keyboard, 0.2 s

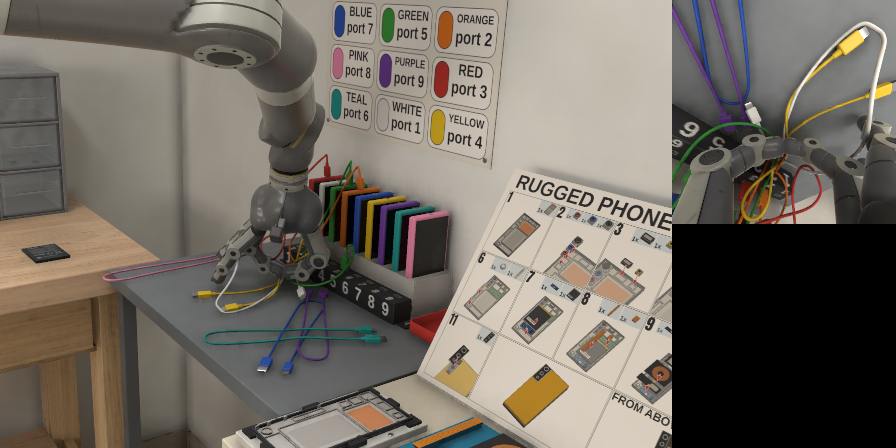R -70 447 1187, -4 96 27, -99 -8 14, 0, tips 0 -11 159, 30 102 173, 0 7 162, -30 111 168. Base. Camera 473, 1 29 96, 100 -4 0

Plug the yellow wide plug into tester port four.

> d2 r1 s5
